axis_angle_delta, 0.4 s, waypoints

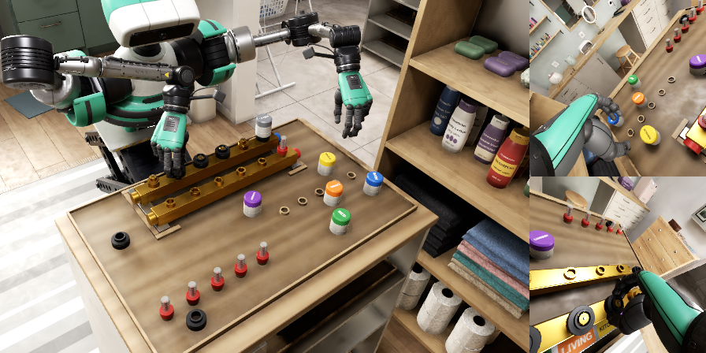R 402 -84 941, 0 0 -100, 69 -72 0, 31, tips 16 25 124, 24 71 125, 7 72 125, -10 40 61, -21 40 55. L 575 306 1023, 0 -1 -100, -94 33 0, 47, tips 15 -16 124, 24 -78 125, 6 -78 125, -10 -40 66, -21 -39 59. Base. Camera 1216 -487 1707, -57 49 -66, 60 80 6

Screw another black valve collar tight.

right position: 0.1 0.2 0.0; rotation: 0.02 0.01 -1.00 32.8; gripper: 1.4; thumb: 0.2 3.5 -1.3; index: -0.2 -1.9 -0.5; middle: -0.1 -2.0 -0.7; ring: 0.0 0.1 -0.4; little: 0.0 0.0 -0.3
left position: 0.1 0.0 -0.1; gripper: 4.8; thumb: 0.0 0.0 0.0; index: 0.0 0.0 0.0; middle: 0.0 -0.1 0.0; ring: 0.0 0.0 0.0; little: 0.0 0.0 0.0
base: 0.0 0.0 0.0
